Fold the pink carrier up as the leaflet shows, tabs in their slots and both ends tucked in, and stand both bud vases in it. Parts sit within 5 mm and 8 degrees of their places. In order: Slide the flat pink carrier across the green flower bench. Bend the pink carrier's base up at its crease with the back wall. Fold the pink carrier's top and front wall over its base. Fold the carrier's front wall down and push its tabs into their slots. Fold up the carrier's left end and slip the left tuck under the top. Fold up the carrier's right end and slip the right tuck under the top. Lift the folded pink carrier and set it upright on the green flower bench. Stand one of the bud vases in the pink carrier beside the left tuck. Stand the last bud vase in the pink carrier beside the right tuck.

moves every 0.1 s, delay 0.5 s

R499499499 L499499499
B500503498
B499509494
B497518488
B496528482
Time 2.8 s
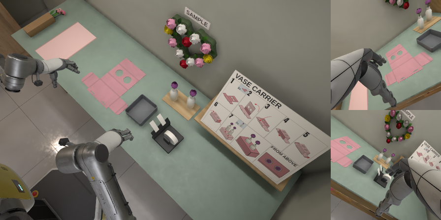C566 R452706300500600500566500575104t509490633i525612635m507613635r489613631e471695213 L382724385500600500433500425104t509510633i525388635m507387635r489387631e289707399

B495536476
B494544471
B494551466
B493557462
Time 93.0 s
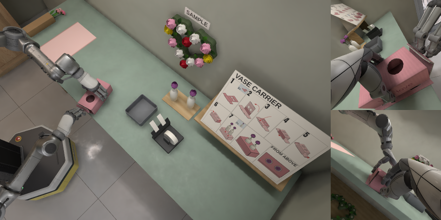C566 R384772359533572561534431564010t517539634i524562636m507567637r489563631e314754239 L403772389505600497412505547088t510502634i524398635m507397635r489397631e301725445

Rm500499499 Lt497482501
Lt497482501
R501499503 Lt497482501
R504500506 Lt497482501
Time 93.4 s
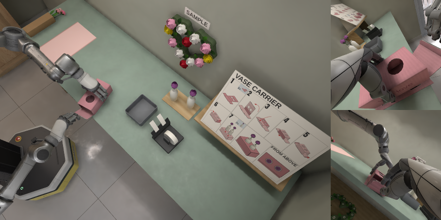C566 R380768351533572561534431564009t517539634i524562636m507564636r489563631e311751230 L402772389505600497412505547088t510502634i524398635m507397635r489397631e301725445

R504501507 Lt497482501
R503502507 Lt497482501
R503501508 Lt497482501
R503500509 Lt497482501
R504501510 Lt497482501
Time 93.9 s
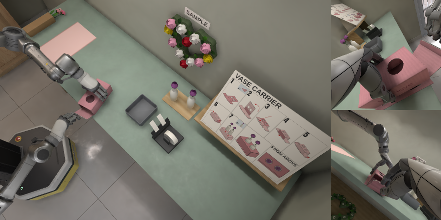C566 R380768352533572561534431564008t517539634i524562636m507563635r489563631e311751231 L402772389505600497412505547088t510502634i524398635m507397635r489397631e301725445

R505501511 Lt497482501
R504500508 Lt497482501
R502500504 Lt497482501
R502498505501500500500 Lt497482501
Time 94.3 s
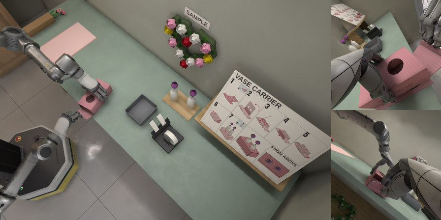C566 R382769355533572561534431564008t517539634i524562636m507563635r489563631e313752234 L402772389505600497412505547088t510502634i524398635m507397635r489397631e301725445

R504497509502500499500 Lt497482501
R504499510504500498500 Lt497482501
R503502508505500497500 Lt497482501
R501502504 Lt497482501i501509501
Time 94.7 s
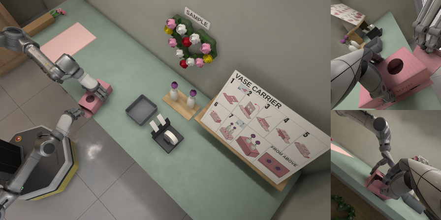C566 R384769359533572561534431564008t516538635i524562636m507563635r489563631e316753238 L402772389505600497412505547088t510502634i524398635m507397635r489397631e301725445

Lt497482501
Lt497482501
Lt497482501
R499497500t500502499i501499499 Lt497482501
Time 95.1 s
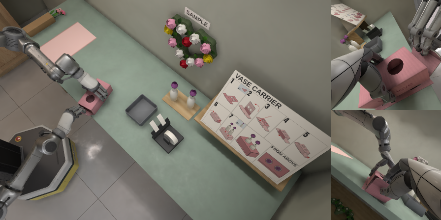C566 R386769362533570563533429562009t516538635i524563636m507563635r489563632e316754241 L402772389505600497412505547088t510502634i524398635m507397635r489397631e301725445

R496487495497500501500 Lt497482501
R493478489494500503500 Lt497482501
R492477485 Lt497482501
R491485483i499500501 Lt497483501
R489499482t500500501 Lt497483501
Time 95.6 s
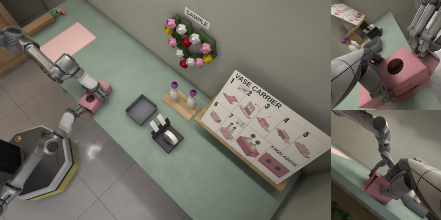C566 R387769363534568565532426560009t516538635i525563636m507563635r489563631e314756243 L402772389505600497412505546088t510502634i525398635m507397635r489397631e301725445

R489509483 Lt497483501
R493509489t500499500 Lt497483501
Lt497483501
Lt497483501
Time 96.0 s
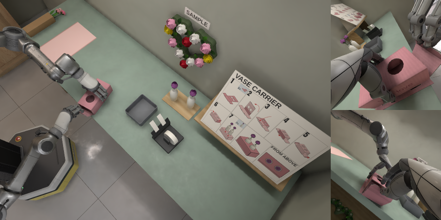C566 R384762359533572561534431563008t517539634i525562635m507563635r489563631e319751236 L402772389504600497412505547088t510502634i525398635m507397635r489397631e301725445

Lt497483501
R499500500 Lt497483501
Lt497483501
Rt500501500i500497499m500499500r500498500 Lt497483501i499509501
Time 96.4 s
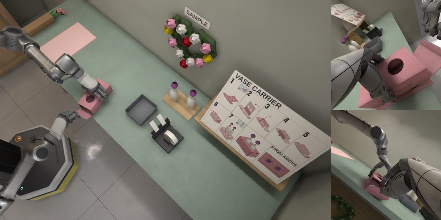C566 R381764352533572561534430563008t517539635i524562636m507563635r489563631e313750230 L402772389505600497412505547088t510502634i525398635m507397635r489397631e301725445

R500500501t501504500i500494499m500495500r500495500 Lt497483501
R500502502i500495500r500495500 Lt497483501
R500502503t501504500i500496500m500495500r500494500 Lt497483501
R500502503t501503500i500497500m500496500 Lt497483501
R500502503t500503500 Lt497483501
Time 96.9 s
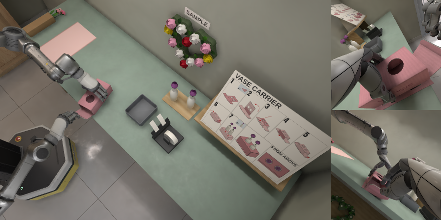C566 R381764352533572561534430563008t517538634i524562636m507563635r489563631e313750230 L402772389505600497412505547088t510502634i525398635m507397635r489397631e301725445

R500503503i500499500m499500500 Lt497483501r500503501
R500504504t500504499i499497499m500499500 Lt497483501
R501505505t501511496i499493497m500497498 Lt497483501
R502503506t502517493i498489495m500494497 Lt497483501r500502500
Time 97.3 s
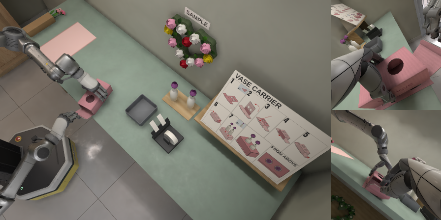C566 R381765353533572561534430563000t517543634i525556635m507557635r489557632e313750231 L402772389505600497412505547088t510502634i525398635m507397635r489397631e301725445

R503500507t501509497i499494498m500497499 Lt497483501
R504500507t500505498i499496499m500499500r500496500 Lt497483501
R504501508t501512496i498492497m499497499 Lt497483501
R504502509t500508497i498494497m500498499 Lt497483501
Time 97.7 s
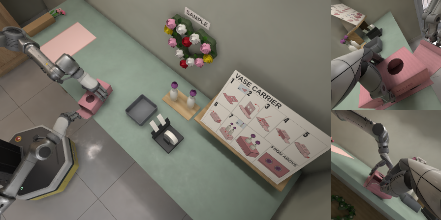C566 R382767355533572561534430563000t517544634i525556636m506555635r489555632e313751233 L402772389505600497412505547088t510502634i525398635m507397635r489397632e301725445

R503503508t500504499i499497499m500499500 Lt497483501
R502504506t500504499r500504500 Lt497483501
R501503504t500505498i499494498m500498499 Lt497483501
Rt500507498 Lt497483501
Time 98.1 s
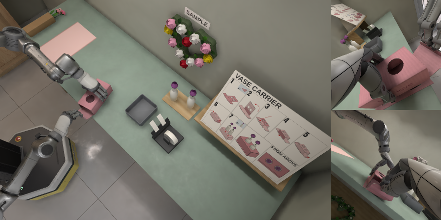C566 R383768357533572561534430563000t518546633i525554635m507554635r489553632e315752236 L402772389505600497412505547088t510502634i525398635m507397635r489397632e301725445

Rt500508497i498493497m500497498 Lt497483501
R500500501500501500500t501509497i497493497 Lt497483501
Rt501510496i497492497 Lt497483501r499503500
Rt500507497i498493497m499498499 Lt497483501
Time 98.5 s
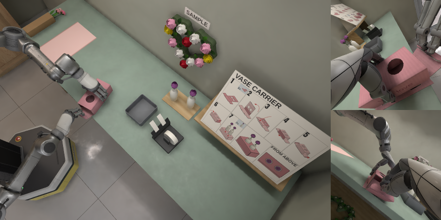C566 R385769360532572561534431564000t518546634i525556636m507555635r489553631e316753239 L402772389505600497412505547088t510502634i525398635m507397635r489397632e301725445

Rt500500499i500497499m499500500 Lt497483501
R499500500 Lt497483501
Rm500499500 Lt497483501
Rt501503500i499496499 Lt497483501
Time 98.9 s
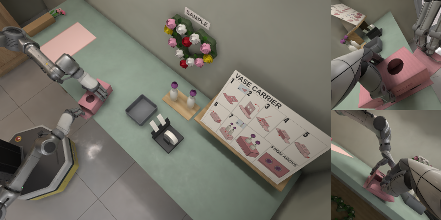C566 R385769360533572561534431563000t518547633i525556636m507554635r489555632e316753239 L402772389505600497412505547088t510502634i525398635m507397635r489397632e301725445

Rt502510497i498493497m500497499 Lt497483501
R497499497 Lt497483501
R492495487t501503498i499498498m500501499r500503500 Lt497483501
R489493481t499494500i501505500m500507500r500506500 Lt497483501
